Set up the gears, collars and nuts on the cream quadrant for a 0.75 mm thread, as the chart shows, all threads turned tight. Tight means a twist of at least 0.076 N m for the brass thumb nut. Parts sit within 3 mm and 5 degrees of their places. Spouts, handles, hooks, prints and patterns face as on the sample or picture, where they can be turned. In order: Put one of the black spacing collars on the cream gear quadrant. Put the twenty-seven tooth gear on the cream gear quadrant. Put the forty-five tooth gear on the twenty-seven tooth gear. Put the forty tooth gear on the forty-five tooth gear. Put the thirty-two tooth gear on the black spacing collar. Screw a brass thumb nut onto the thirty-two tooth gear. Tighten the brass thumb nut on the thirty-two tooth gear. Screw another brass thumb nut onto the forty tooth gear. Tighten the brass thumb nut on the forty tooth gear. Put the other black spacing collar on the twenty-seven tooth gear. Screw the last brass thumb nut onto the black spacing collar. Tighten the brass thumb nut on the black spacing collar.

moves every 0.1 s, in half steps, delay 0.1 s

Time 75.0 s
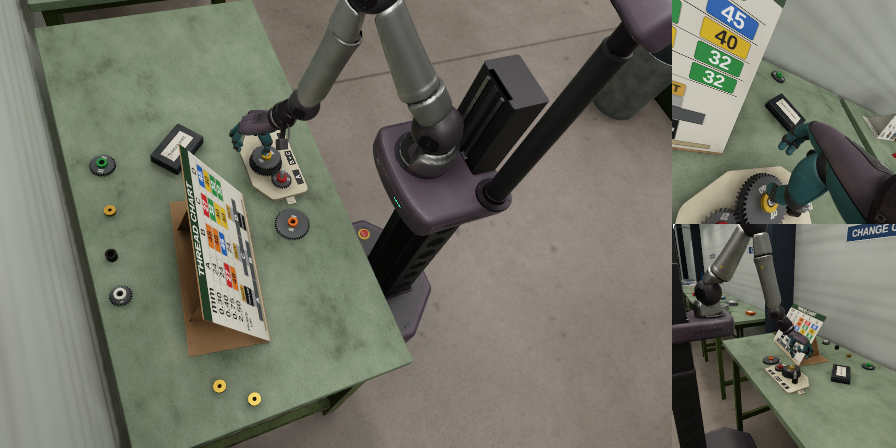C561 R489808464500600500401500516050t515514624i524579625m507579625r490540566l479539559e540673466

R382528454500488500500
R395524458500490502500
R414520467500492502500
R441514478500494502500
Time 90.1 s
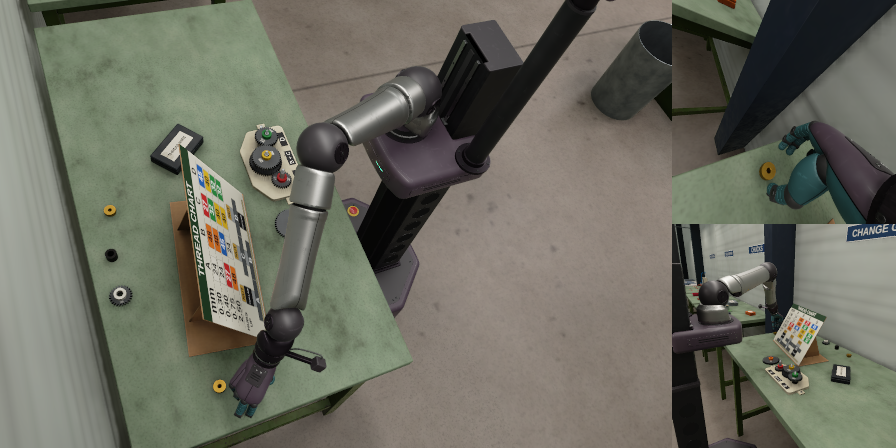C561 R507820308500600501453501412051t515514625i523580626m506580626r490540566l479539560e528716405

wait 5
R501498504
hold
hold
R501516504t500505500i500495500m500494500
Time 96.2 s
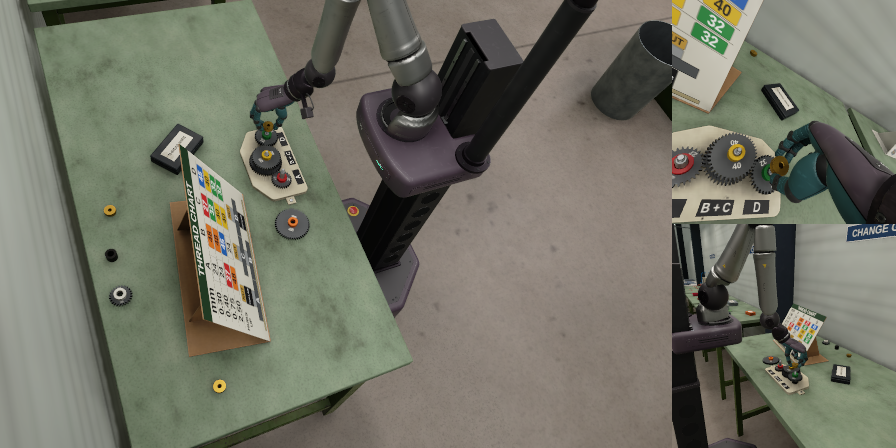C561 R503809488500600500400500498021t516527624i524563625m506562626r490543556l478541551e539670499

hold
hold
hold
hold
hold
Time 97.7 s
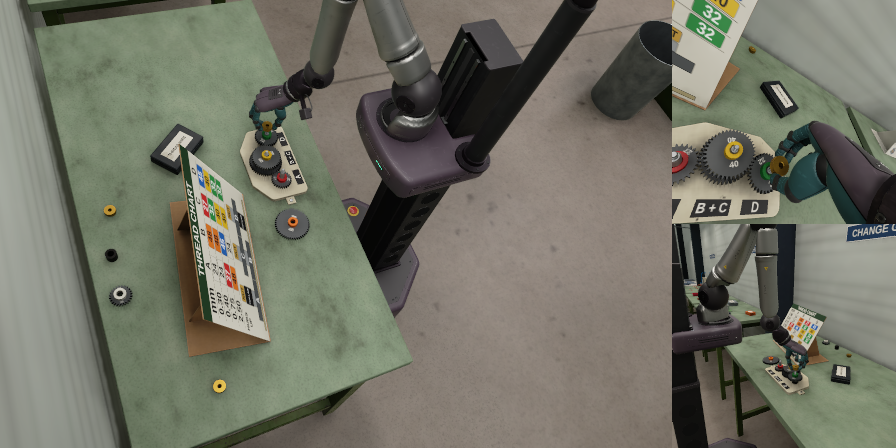C561 R503810488500600500400500498021t516527624i524563625m506562626r490543556l478541551e537671499

R504512501
R502512498
R502510498
R502510498
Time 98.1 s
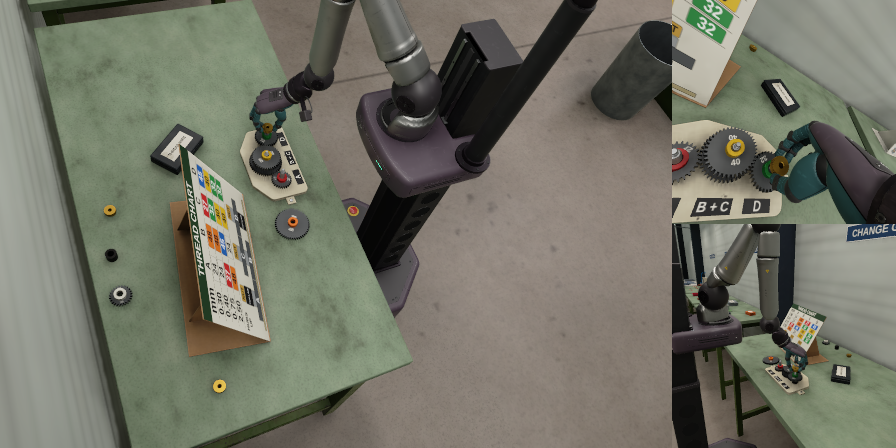C561 R503812488500600500400500498021t516527624i524563625m506562626r490543556l478541551e535673500

R502510500498504500500e492512513
R502508500498516500500e486510498
R502504500498530500500e481506480
R502500498500542500500
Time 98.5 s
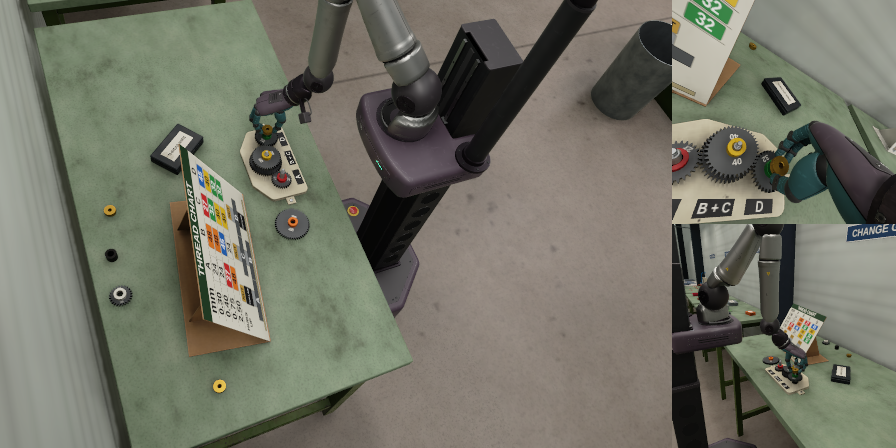C561 R503814488500600500400500502021t516527624i524563625m506562626r490543556l478541551e533675500

R502500498502548500500
R504500501502550500500
R504500501502546500500
R504500501500534500500
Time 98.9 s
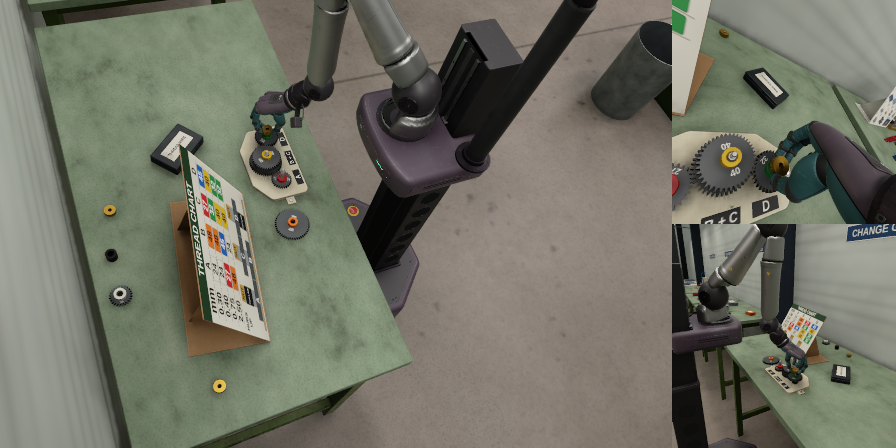C561 R503814488500600500404500528021t516527624i524563625m506562626r490543556l478541551e528675492

hold
hold
hold
hold
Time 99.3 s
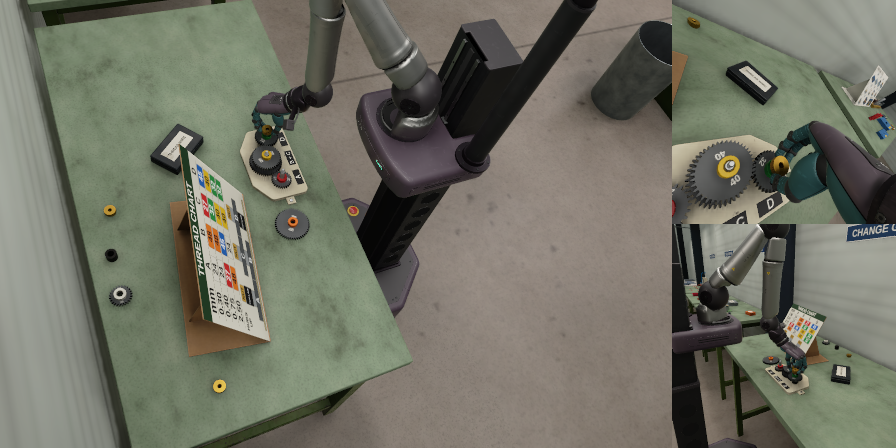C561 R504814488500600500408500539021t516527624i524563625m506563626r490543556l478541551e527675490

R498500502t502515496i498492498m500492497
R490502500t500505499i499497499m500497499
R475502490t500499500i500501500m500501500
R459502481t500498500i500504500m500504500
R441500488t501498499i501507500m500506500
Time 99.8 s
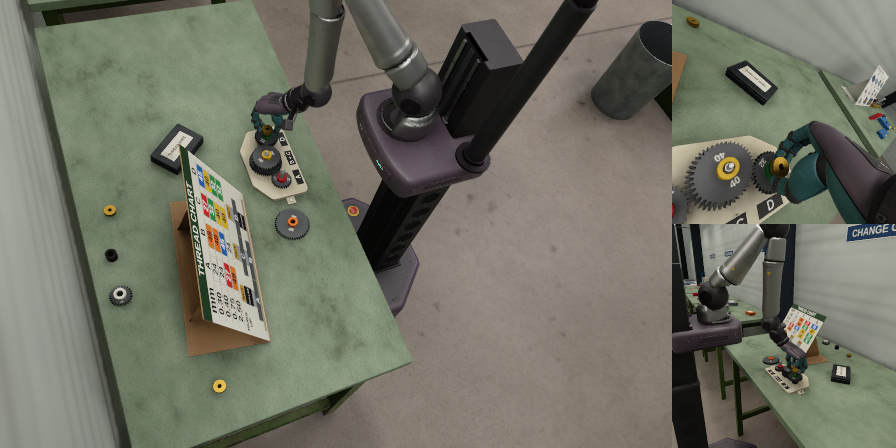C561 R502814488500600500408500539026t515522625i524563625m506563625r490543556l478541551e527675488

R436500507t501497499i500510500m500511500r500499502l500499501
R447498535t499498499i500507500m500508500r500498506l501498505
R470498554r500499504l500499504
R502498555t496501500r500499503l500499503
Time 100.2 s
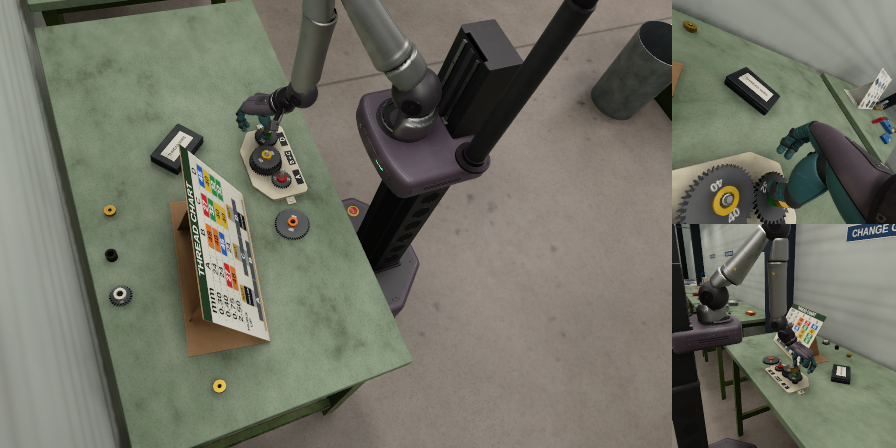C561 R493814488500600500408500539042t519517624i524573625m507573625r490541560l479540554e526675487

R532500548t494500500r500500502l500500502e519502552
R555500522t493497500
R564502495t495494501r500500502l501500502
R553500467r500500502
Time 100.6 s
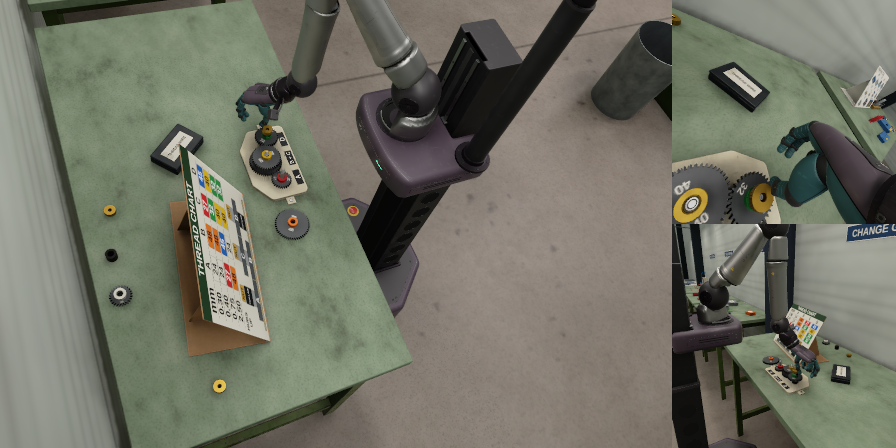C561 R497814495500600500408500539037t513522624i524574625m507574625r490541562l478540557e529675494

R533502449t500495501r500500502l500500502
R501500447r500500502l500500502
R473500455t502499500
R451500479t503502500r500499501
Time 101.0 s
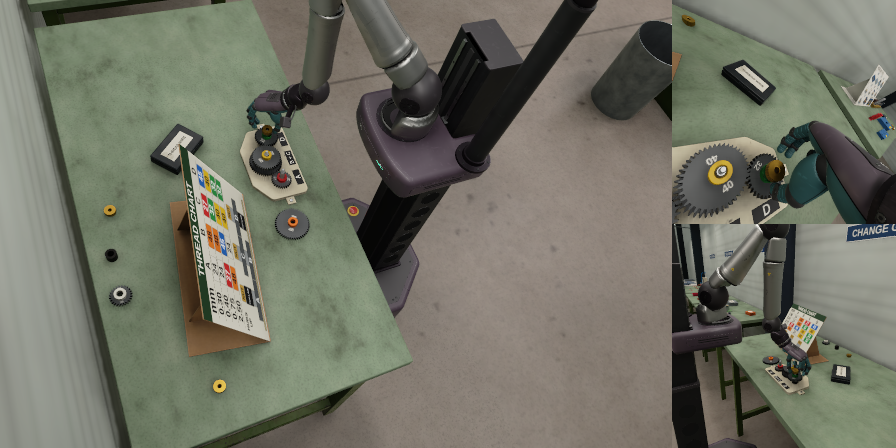C561 R501814488500600500408500539043t512515625i524574625m507574625r490541565l478539559e527676489

R442498504t503504500
R451498534t502507500
R470498554t500508499
R502500557t498506499
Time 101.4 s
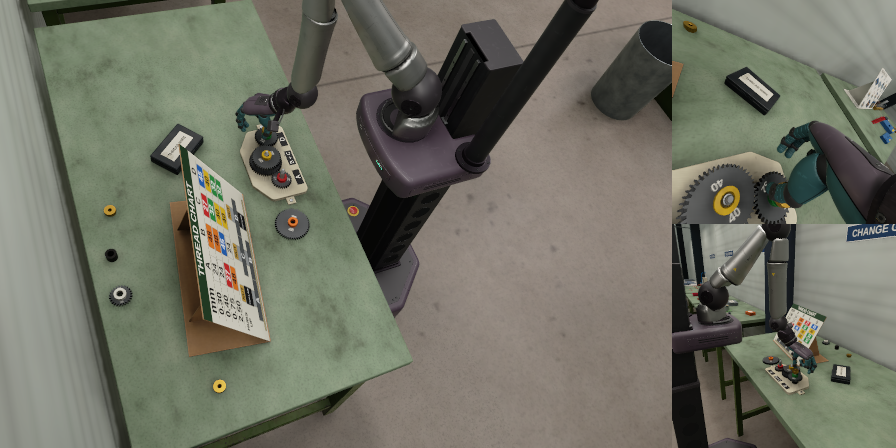C561 R493814488500600500408500539041t518517625i524574625m507574625r490540566l479539560e526676488

R532500550t496504499
R555500524t496500500
R563500497e510502526
R554500469t498496501
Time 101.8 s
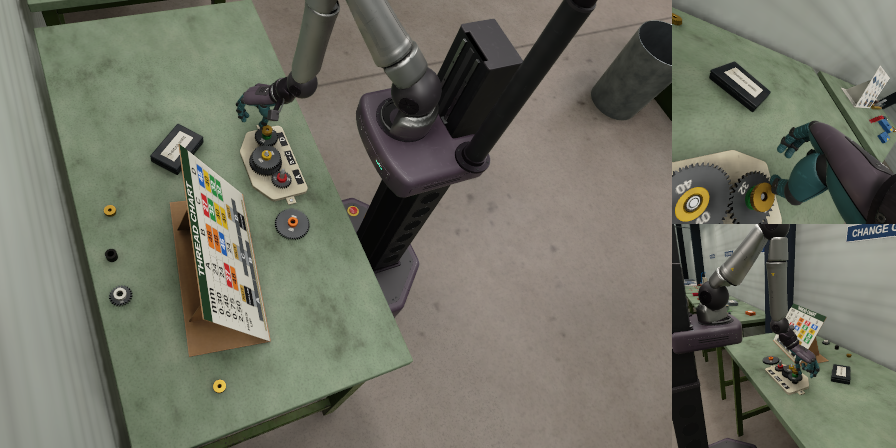C561 R497814495500600500408500539033t514525623i524574625m507574625r490540566l479539560e529675494

R533500449t500494501
R502500445t502494501
R472500452t504496500
R449500477t505499500
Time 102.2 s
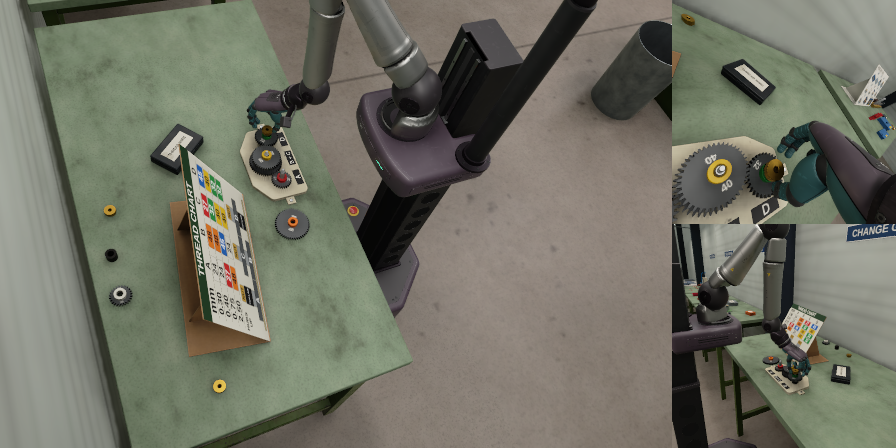C561 R501814488500600500408500539041t511517625i524574625m507574625r490540566l479539560e527676490

R440500504t505502500
R450500532t503505500
R471498552t500506499
R502498557t498505499
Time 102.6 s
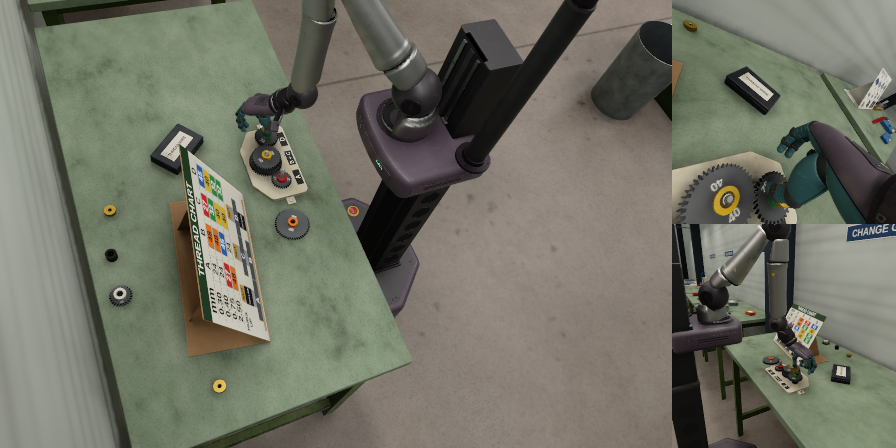C561 R493815488500600500408500539042t519517625i524574625m507574625r490540566l479539560e526676489

R532498548t496503500
R557500524t495500500
R568500494t495496501
R561502464t497494501
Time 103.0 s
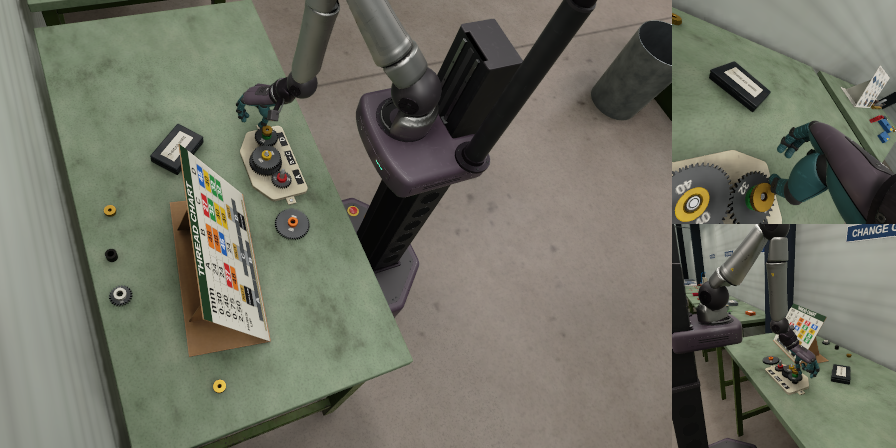C561 R497814495500600500408500539033t515526623i524574625m507574625r490540566l479539560e529676495

R540502446t499492501
R504500444t502494501
R471500456e484502465
R444500482t502501500e492500476
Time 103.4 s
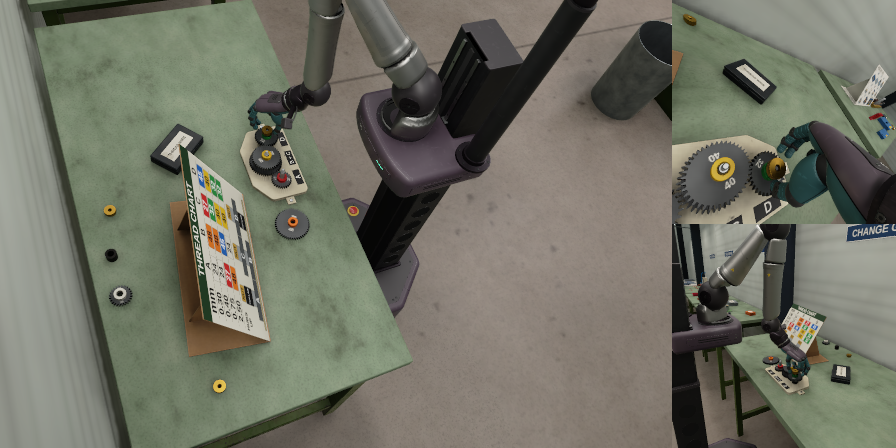C561 R502815488500600500408500539041t513518625i524574625m507574625r490540566l479539560e526676490

R433500510
R440498538t501504499
R462498556t499506499
R500498559
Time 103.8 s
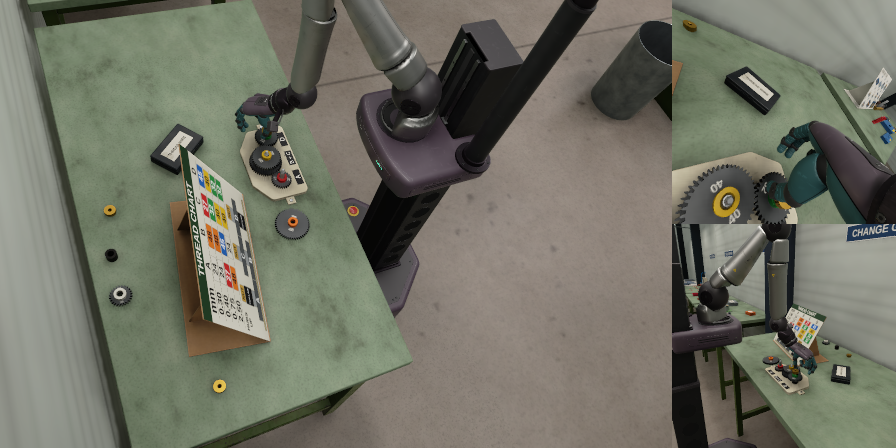C561 R492815489500600500408500539040t517519624i524574625m507574625r490540566l479539560e526676490

R534498549t497502500
R562498519t499500500
R571498490t500499500
R562498460
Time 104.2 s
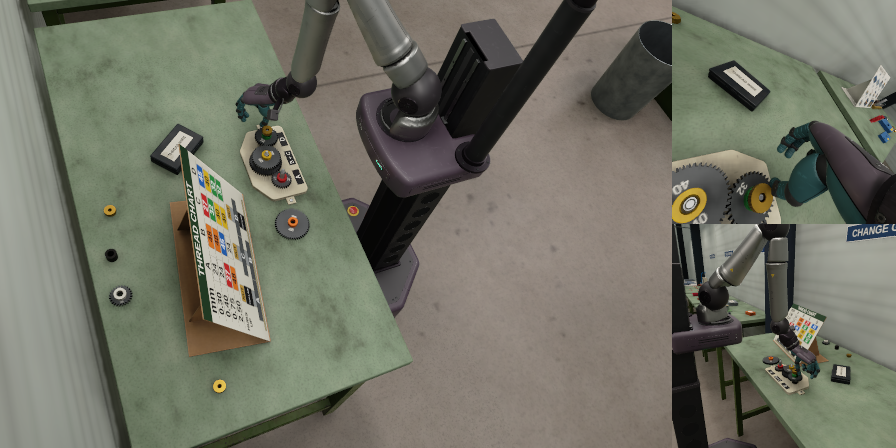C561 R497815496500600500408500539036t514523624i524574625m507574625r490540566l479539560e529676496

R544498445t501496501
R524498454t503497501
Rt503498501
R506498491t501500500
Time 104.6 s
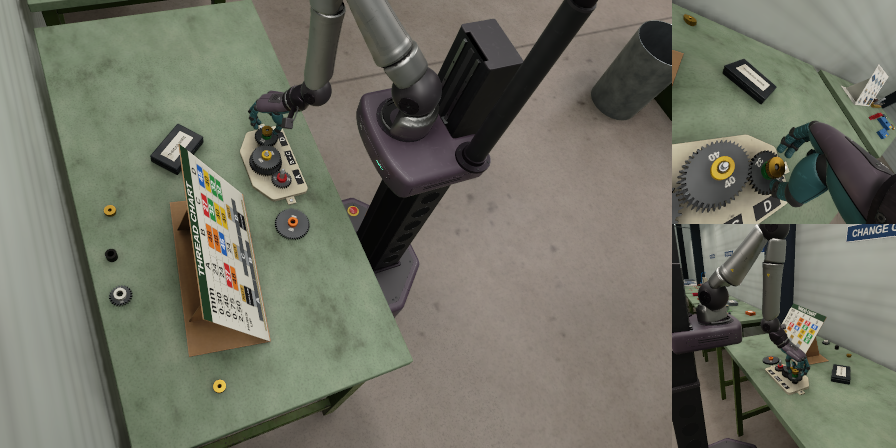C561 R503815488500600500408500539040t515519625i524574625m507574625r490540566l479539560e527676493

Rt500501500
hold
hold
R502500500500502500500t499506500i499495500m500495500
hold
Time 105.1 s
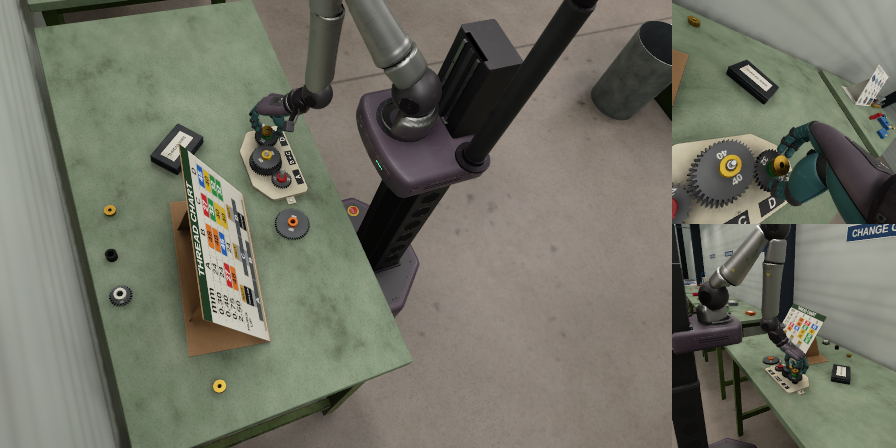C561 R504814488500600500408500539039t516520625i524573625m507574625r490540566l479539560e527676492

R502500500500506500500t500506500i500495500m500494500
R502500500500508500500t500505500i500495500m500494500
R502498500500518500500t500505500i500495500m500494500
R502498500500526500500t500501500i500495500m500497500e493502483
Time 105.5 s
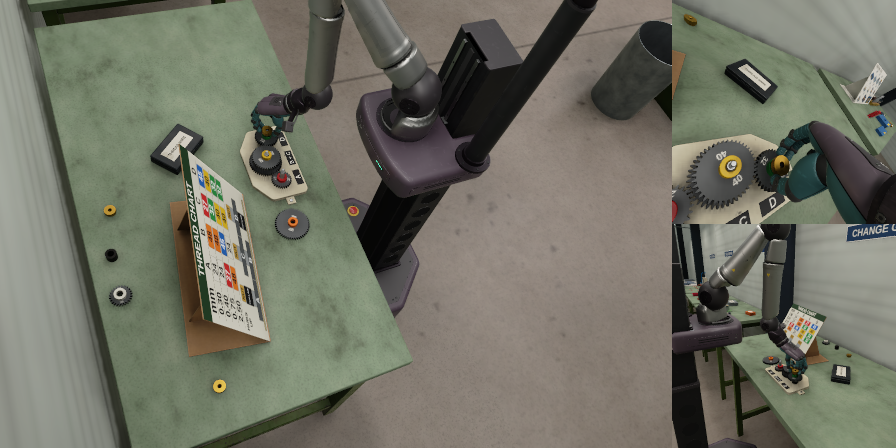C561 R504815488500600500409500542025t515527625i524567625m507566626r490540566l479539560e527676491

R502498500500536500500t500506498i500498499m500497498
R502500500500544500500t502516495i499494498m499493496r500500498l500500498
R502500500500548500500t503525492i498490497m499489495r500500497l501500497
R500498500502550500500t503526491i498488496m499488495
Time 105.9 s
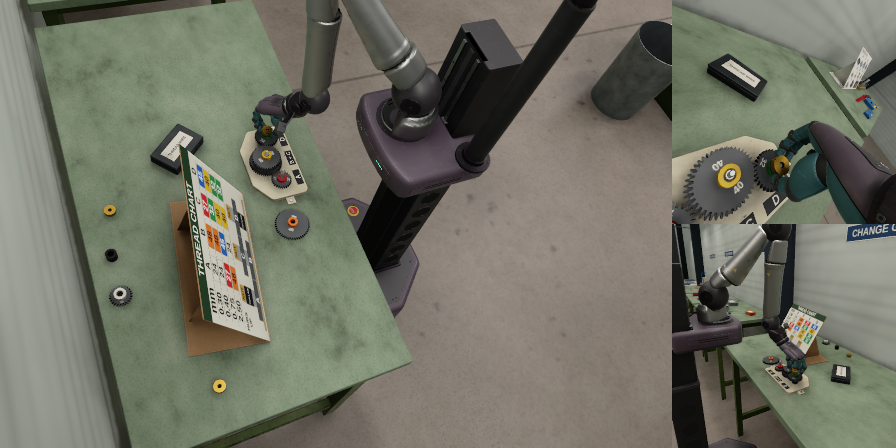C561 R504815488500600499420500559022t515528624i524565625m506565625r490540565l478539559e525676486

R500498502502550500500r500500497l501501497
R500498502500546500500r500500497
R502498502500534500500r500500497l500500498
Rm500489496r500500497l500500498
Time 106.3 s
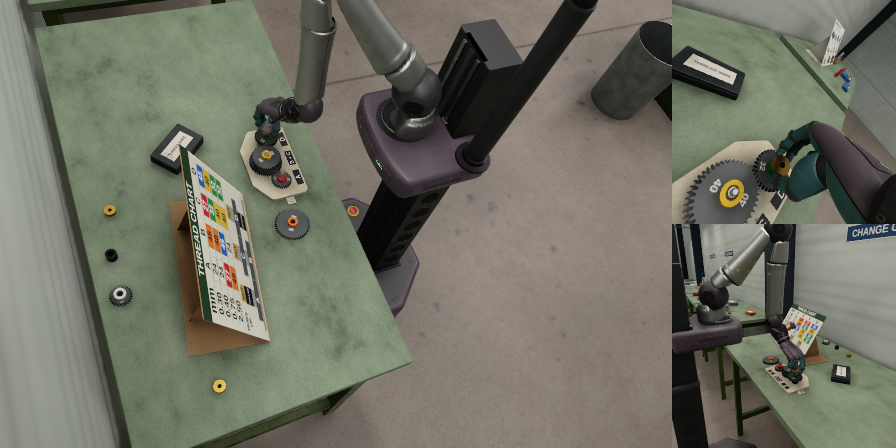C561 R504815488500600500438500579021t514529624i524564625m506564625r490540561l479540555e523676480

hold
Rr500501497l500501498
hold
hold
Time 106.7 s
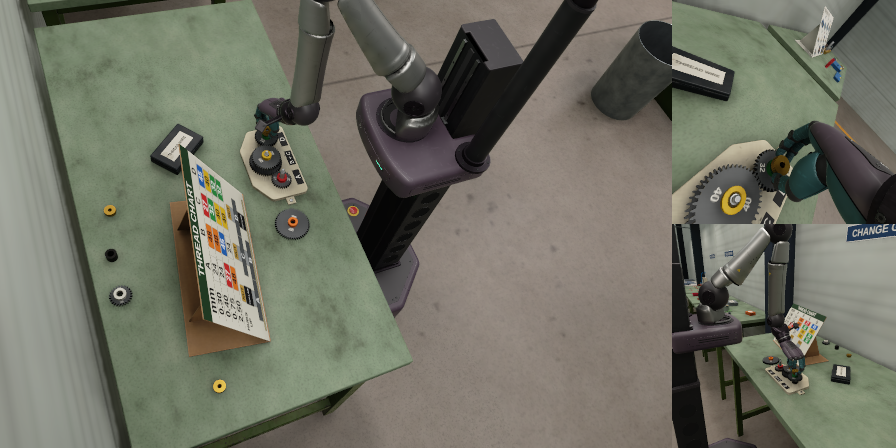C561 R504815488500600500443500582021t515529624i524564625m506564625r491541558l479541553e523676479

Rt502513497i499494499m500494498
Rt500501500i500500501m500499500r500499501l500500501
R502500502t500498500i500502500m500502500
Rt500497500i500504500m500504500
Rt500492499i500509499m500509499r500500502l500500501
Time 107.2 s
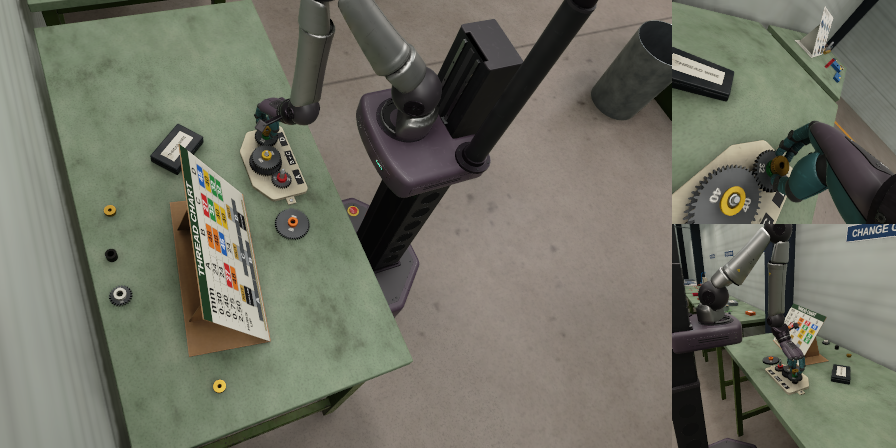C561 R504815488500600500443500582026t515525625i524567625m506566625r491540558l478541553e523676479

Ri500507500m500508500l501498503
Rt500495500m500505500r499501504
Rt500499500r499500504l500500502
R490500498500492500500r500499503l500500502
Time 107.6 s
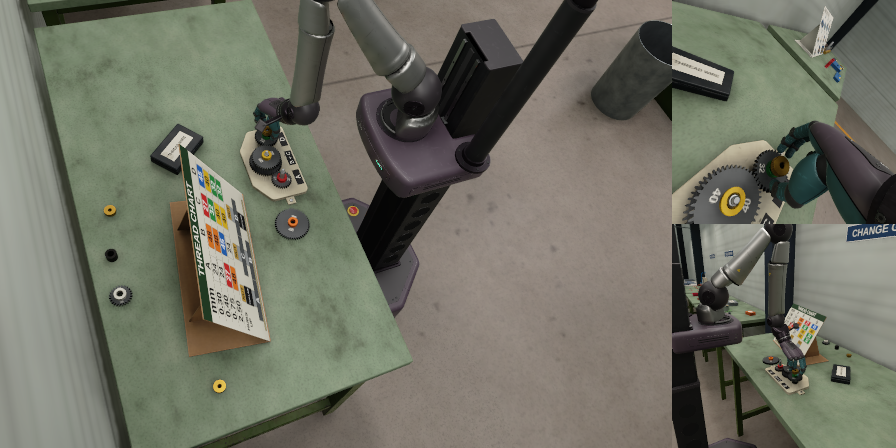C561 R504815488500600500443500582040t514519624i524574625m506574625r490540562l479539556e523676479

R468500498500476500500t501501500r500500502
R446500505500462502500r500500502l500499503
R435498521500454502500r500500502l500500502
R441498536500452502500r500500502l500500502
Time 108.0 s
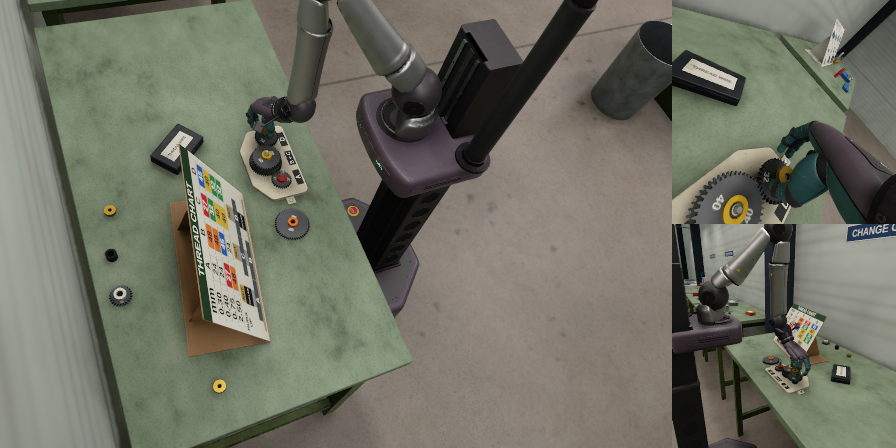C561 R497815488500600500430500571041t516518624i524574625m506574625r490540565l478539559e523677481

R459498548500452500500e522500573
R488498547500450500500t498502500
R518498536500450500500
R544498514500458502500
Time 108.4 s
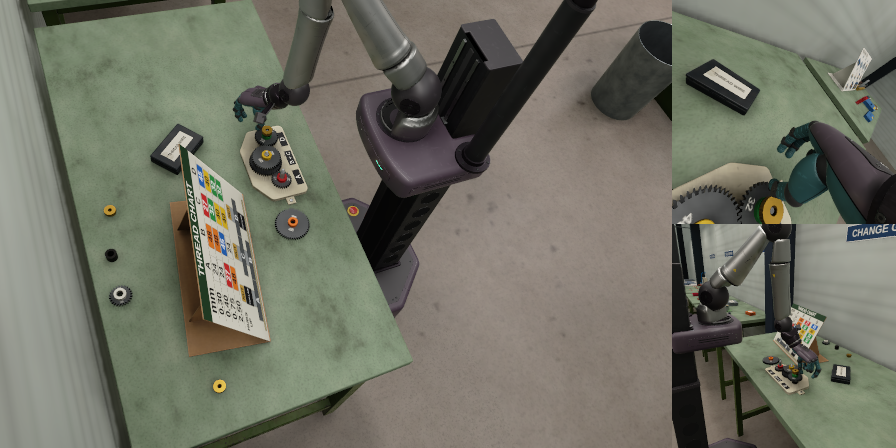C561 R492815495500600500413500549039t515520624i524574625m506574625r490540566l478539560e527676493

R565498491
R565498467t501500500
R554498449
R534498447t502497500
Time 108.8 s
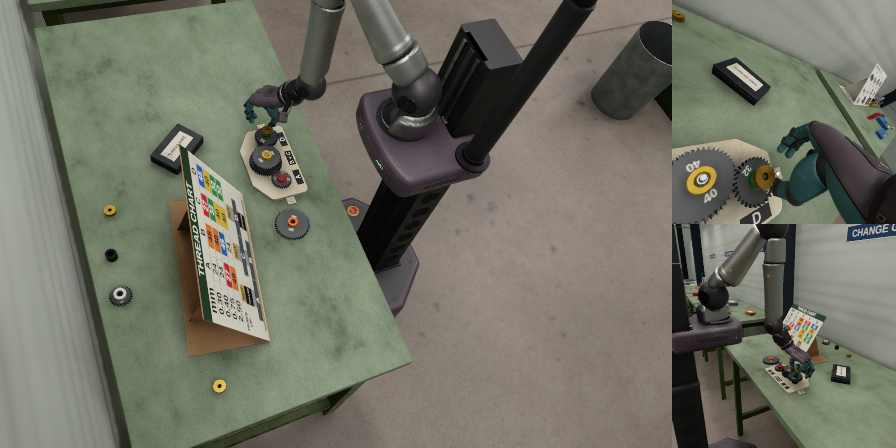C561 R502815493499600500408499539038t512521624i524574625m506574625r490540566l478539560e530677498

R517498462t504498500
Rt502499500
Rt500501500
Rt499501500
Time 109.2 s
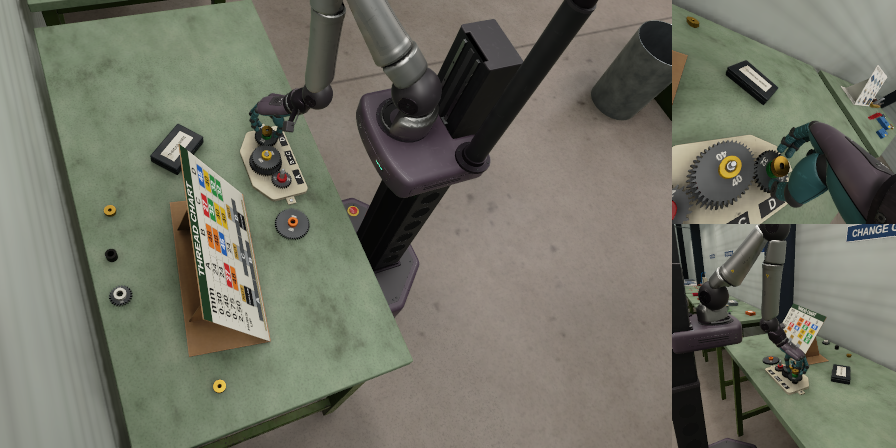C561 R504815488499600500408499539040t516519624i524574625m506574625r490540566l478539560e528677495

hold
Rt500504500i500495500m500495500
Rt500504500
R502500500500502500500t500504500i500495500m500495500
R502500500500504500500t500504500i500495500m500495500
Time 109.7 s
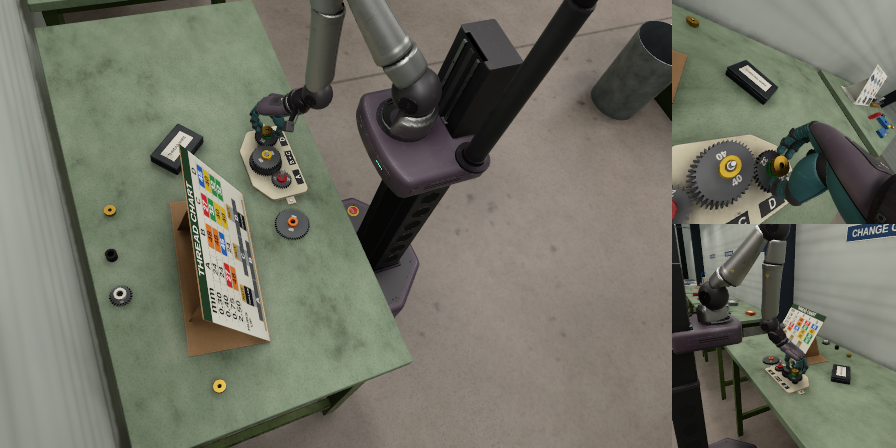C561 R504815488499600500408499539031t515523624i524569625m506570625r490540566l478539560e528677495

R502500500500508500500i500495500m500496500
R502498500500516500500t500504500i500495500m500495500
R502498500500526500500t500499500i500497500m500495500
R502498498500536500500t499500500i499499500m501500500
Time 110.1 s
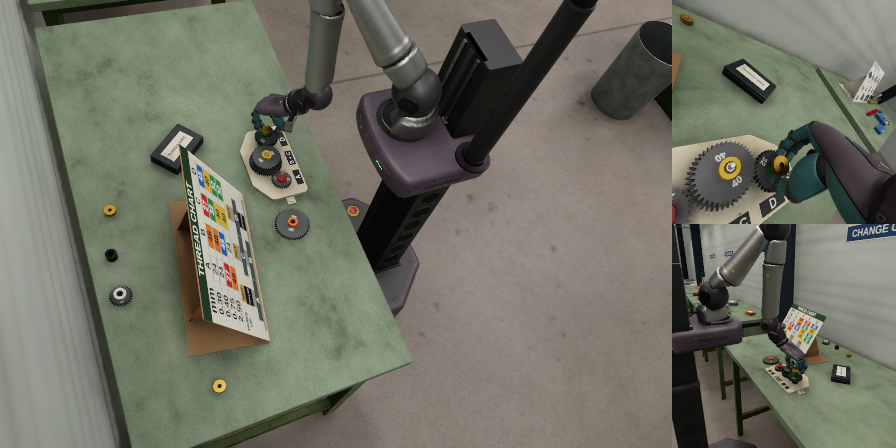C561 R504815488499600500411500545024t515526624i524565626m506565625r490540566l478539560e527677493

R502500498500544500500t501510497i499495498m500497498r500501499l501500499
R502500500500548500500t502520495i498490497m500492496r500500497l501500497
R502500500500550500500t503526492i498487496m499488495
R502498500500550500500t503524492r500500497l501500497e490500466
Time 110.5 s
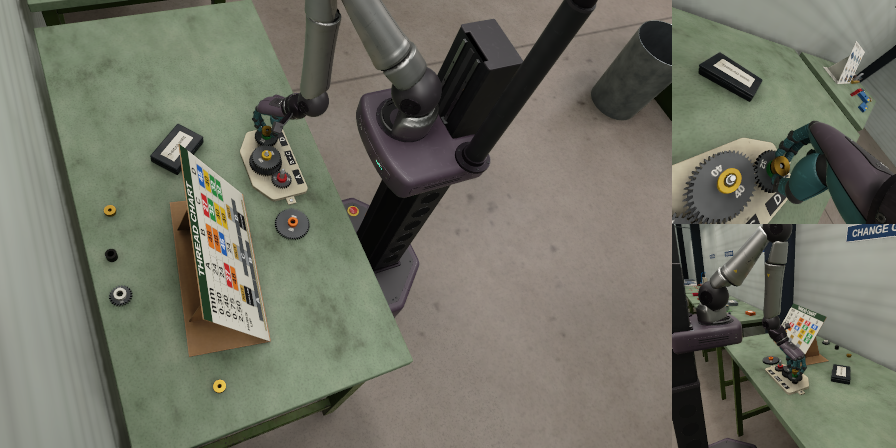C561 R504815488499600500424500565021t514528624i524563625m506564625r490540564l479539558e525677487

R502498500500548500500t504524492i498487496m499488495r500500497l501500497
R504498503500534498500t505524492r500500497
R504498503r500500497l500500498
Rr500500497l500500498
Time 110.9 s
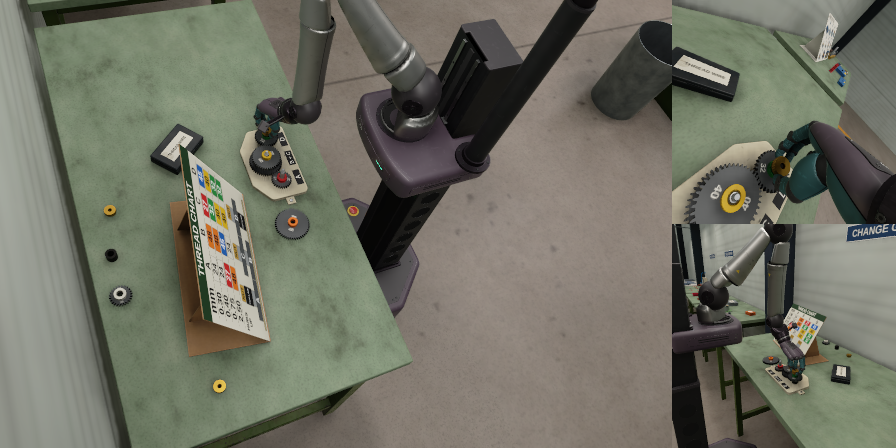C561 R503815488499600500441500581020t513528624i524563625m506564625r490540560l480539555e524677483

hold
Rt506524492r500501498l500501498
hold
Rt503513497i498494498m500494498
Rt499500500i500499500m500499500r500499501l500499501
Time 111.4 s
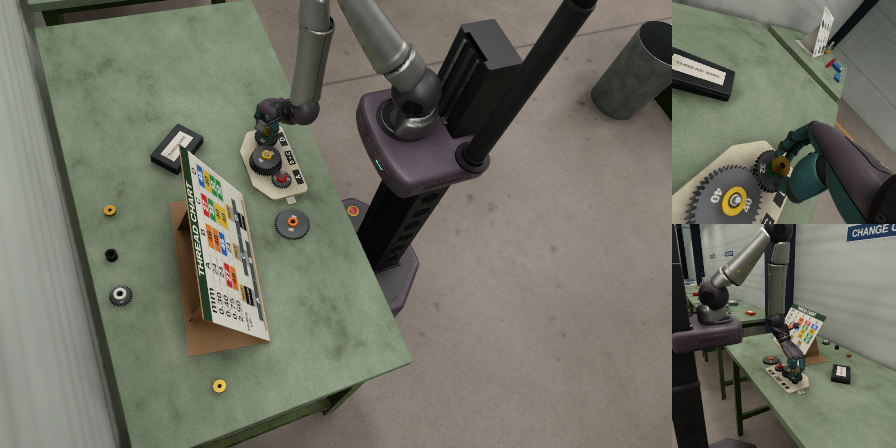C561 R503815488500600500443500582021t513528624i524563625m506564625r491540557l479540552e524677483

R504496501t500498500i500502500m500502500
Rt500496500i500504500m500504500
Rt501493500i500509500m500508500r500500502l500500502
Rt502495500i499509500r500500502l500500503
Ri499505500m500504500r499501504l501499503
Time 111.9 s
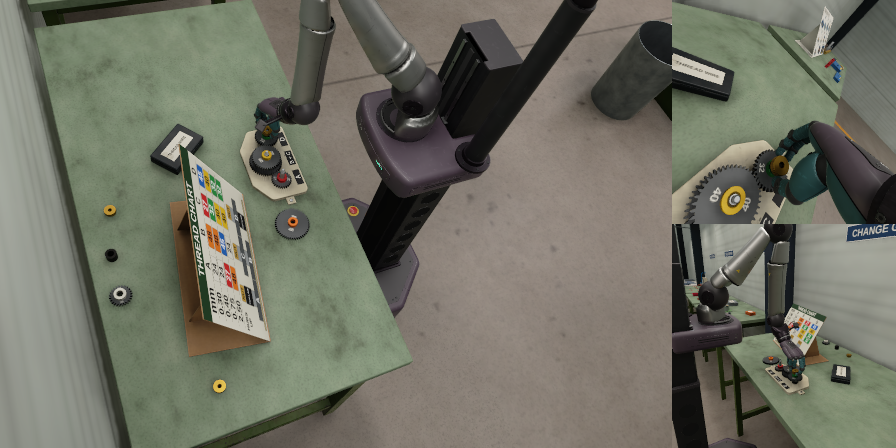C561 R504814488500600500443500582034t513522624i525570626m506571625r491539559l479539554e524676482

Rt501500500r499501504l501499503
R500496498t501495500i500504500m500505500r500500502l500500502
R502482486500496502500t501493500i500506500m500507500r500500502l500500502
R506466468500490502500r500500502
